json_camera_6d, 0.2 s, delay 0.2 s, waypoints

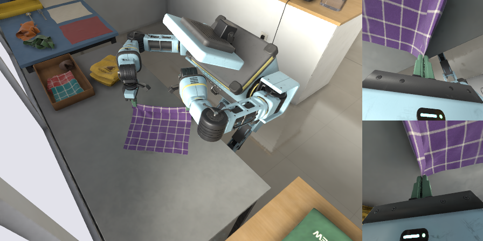R -240 -87 1235, -1 64 77, -8 76 -64, 2. L 36 -66 1213, 1 65 76, 8 -76 64, 2. Base. Camera 954, 0 -65 -76
{"right": {"position": [-0.240, -0.087, 1.235], "rotation": [0.997, 0.065, -0.048, -0.080, 0.763, -0.642], "gripper": 0.002}, "left": {"position": [0.036, -0.066, 1.213], "rotation": [-0.996, -0.061, 0.059, 0.085, -0.760, 0.645], "gripper": 0.002}, "base": [0.000, 0.000, 0.000]}

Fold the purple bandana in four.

{"right": {"position": [-0.243, -0.075, 1.190], "rotation": [0.997, 0.065, -0.047, -0.080, 0.763, -0.642], "gripper": 0.003}, "left": {"position": [0.032, -0.054, 1.169], "rotation": [-0.996, -0.066, 0.054, 0.085, -0.753, 0.653], "gripper": 0.003}, "base": [0.000, 0.000, 0.000]}
